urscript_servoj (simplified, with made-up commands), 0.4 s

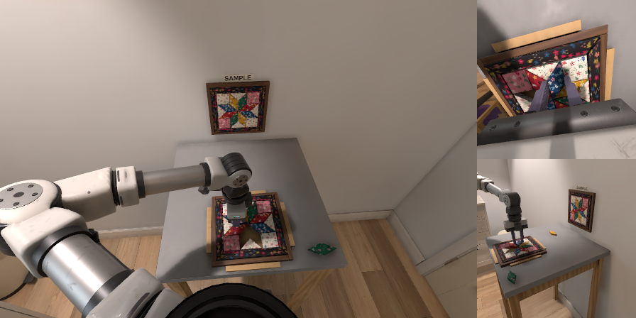R joints -61 93 104 132 98 77 18, 593 -24 33, 1 0 -100, 100 0 1, 31. Torso joints 669. Base. Head -4 46. Camera 250 -6 642, 70 -5 -72, -8 -100 0
servoj([-1.0589, 1.6264, 1.8230, 2.3006, 1.7129, 1.3423, 0.3186])
rq_move(183)
set_torso([0.669])
set_base([0.000, 0.000, 0.0000])
set_head([-0.0772, 0.7988])

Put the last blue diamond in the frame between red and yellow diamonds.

rq_move(153)
set_base([0.000, 0.000, -0.0002])
